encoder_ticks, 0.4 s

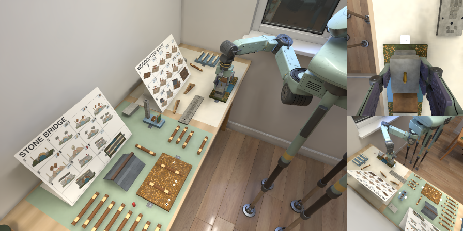R joints 55 99 -76 125 -74 96 -35, 600 57 79, -1 1 -100, 96 29 -1, 47. Torso joints 591. Base. Camera 102 983 887, 48 -50 -72, -72 -69 0
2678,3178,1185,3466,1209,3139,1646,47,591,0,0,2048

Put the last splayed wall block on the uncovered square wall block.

2680,3161,1153,3478,1178,3120,1648,66,591,0,0,2048
